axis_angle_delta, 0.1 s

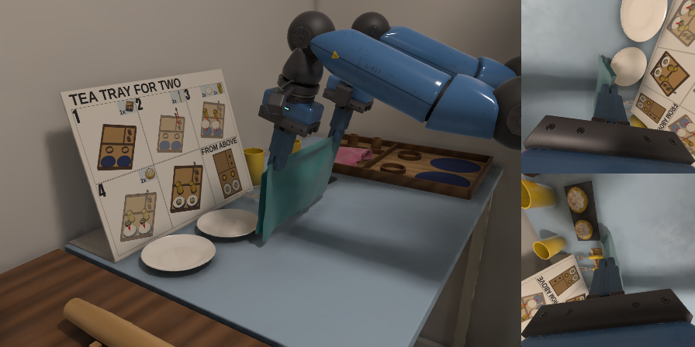R 556 -52 165, 26 -4 -96, -95 14 -27, 2. L 591 180 165, 26 -4 -96, 95 -14 27, 2. Base. Camera 278 885 411, 42 -85 -33, -90 -44 0

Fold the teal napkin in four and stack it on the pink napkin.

right position: 0.1 0.0 0.1; rotation: 0.49 -0.87 -0.05 0.3; gripper: 0.0
left position: 0.1 0.0 0.1; rotation: -0.06 -1.00 -0.03 0.6; gripper: 0.0
base: 0.0 0.0 0.0
